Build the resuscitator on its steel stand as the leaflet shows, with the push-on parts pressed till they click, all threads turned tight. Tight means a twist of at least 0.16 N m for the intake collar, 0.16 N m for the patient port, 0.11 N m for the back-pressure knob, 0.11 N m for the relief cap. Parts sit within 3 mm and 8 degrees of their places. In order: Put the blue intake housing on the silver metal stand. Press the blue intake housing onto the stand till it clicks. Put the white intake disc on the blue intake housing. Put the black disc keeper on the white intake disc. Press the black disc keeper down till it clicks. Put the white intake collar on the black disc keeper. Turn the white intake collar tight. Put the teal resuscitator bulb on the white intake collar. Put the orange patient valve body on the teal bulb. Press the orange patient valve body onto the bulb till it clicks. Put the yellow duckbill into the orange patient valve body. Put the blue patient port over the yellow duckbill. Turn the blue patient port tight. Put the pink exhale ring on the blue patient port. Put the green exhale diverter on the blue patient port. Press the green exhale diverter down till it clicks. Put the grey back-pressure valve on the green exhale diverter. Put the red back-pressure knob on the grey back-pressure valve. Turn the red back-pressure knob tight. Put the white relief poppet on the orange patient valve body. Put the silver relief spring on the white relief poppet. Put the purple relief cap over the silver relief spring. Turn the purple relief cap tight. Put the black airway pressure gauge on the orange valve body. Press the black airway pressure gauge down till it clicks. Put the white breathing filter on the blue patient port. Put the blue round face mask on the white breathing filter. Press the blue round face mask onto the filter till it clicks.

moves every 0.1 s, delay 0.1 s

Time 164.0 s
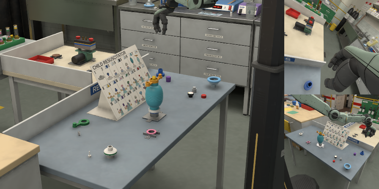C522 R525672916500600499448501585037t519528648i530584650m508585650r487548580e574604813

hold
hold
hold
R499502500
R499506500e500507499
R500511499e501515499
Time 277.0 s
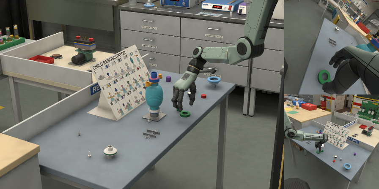C522 R549730772500600500422500437062t519515649i531597650m508597650r487548580e614642728

R500512500
R500515500
R500515500
R500513500
R500510500
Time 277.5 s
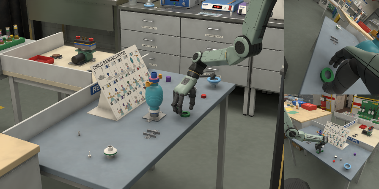C522 R549737772500600500422500437062t519515649i531597650m508597650r487548580e612641731

R500507500
R500505500
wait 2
Rt500502500i500498500m500498500
Rt500505500i500495500m500495500
Rt500505500
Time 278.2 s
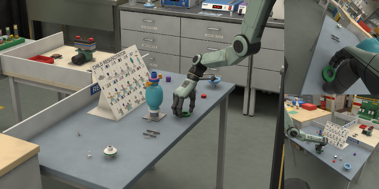C522 R549739772500600500422500437062t519515649i531597650m508597650r487548580e611641733

Rt500505500i500495500m500495500
Rt500504500i500494500m500495500
Rt500504500i500494500m500495500
Rt500504500i500494500m500495500
Rt500499500i500500499m500495500
